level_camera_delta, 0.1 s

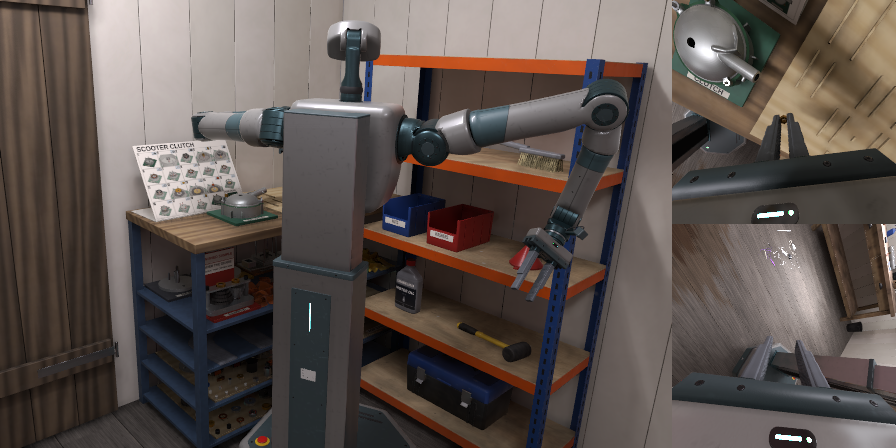R 522 572 1401, -53 71 -48, -80 -60 0, 42. L -178 479 2260, 0 100 1, 11 -1 99, 12. Base. Camera 1470, 1 28 96, 100 -4 0

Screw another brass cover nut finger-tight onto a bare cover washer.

R500500500500500500501 L440489467499485500488 B500500500
